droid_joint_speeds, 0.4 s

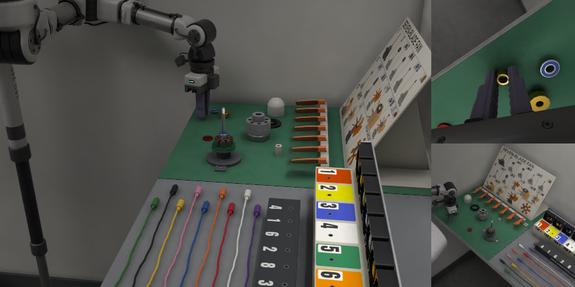R joints -89 93 98 109 -90 -81 0, 628 270 841, 0 0 -100, 35 94 0, 14. Torso joints 625. Base. Camera 909 -1207 1437, -15 90 -42, 99 16 -1

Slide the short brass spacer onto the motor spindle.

[0.20, 0.11, -0.21, 0.10, -0.17, -0.15, -0.25, 1.00, 0.014, 0.000, 0.000, 0.000]
